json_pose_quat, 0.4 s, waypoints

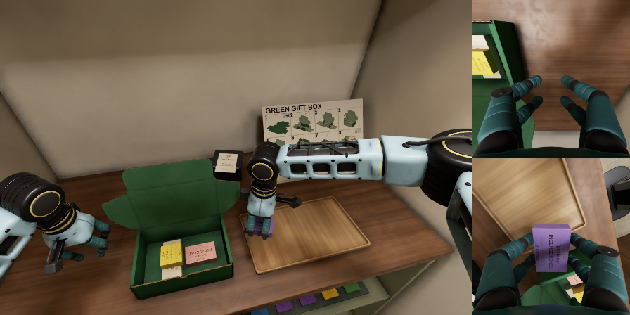R 480 -162 927, 0 -1 -100, -90 44 -1, 44, tips 18 -29 131, 19 31 131, -19 30 131, -19 -30 131. L 490 256 951, 17 0 -99, 0 100 0, 28, tips 19 22 131, 19 -22 131, -19 -22 131, -19 22 131. Base. Head -13 38. Camera 138 -19 1442, 77 -17 -61, -22 -98 0
{"right": {"position": [0.480, -0.162, 0.927], "rotation": [0.000, -0.530, 0.848, -0.004], "gripper": 0.044, "thumb": [0.018, -0.029, 0.131], "index": [0.019, 0.031, 0.131], "middle": [-0.019, 0.030, 0.131], "ring": [-0.019, -0.030, 0.131]}, "left": {"position": [0.490, 0.256, 0.951], "rotation": [0.086, -0.002, 0.996, 0.001], "gripper": 0.028, "thumb": [0.019, 0.022, 0.131], "index": [0.019, -0.022, 0.131], "middle": [-0.019, -0.022, 0.131], "ring": [-0.019, 0.022, 0.131]}, "base": [0.000, 0.000, 0.000], "head": [-0.220, 0.659]}

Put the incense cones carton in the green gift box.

{"right": {"position": [0.481, -0.010, 0.916], "rotation": [0.000, -0.694, 0.720, -0.002], "gripper": 0.029, "thumb": [0.018, -0.016, 0.128], "index": [0.019, 0.012, 0.126], "middle": [-0.019, 0.010, 0.126], "ring": [-0.019, -0.012, 0.126]}, "left": {"position": [0.490, 0.257, 0.950], "index": [0.019, -0.022, 0.132], "middle": [-0.019, -0.021, 0.131]}}
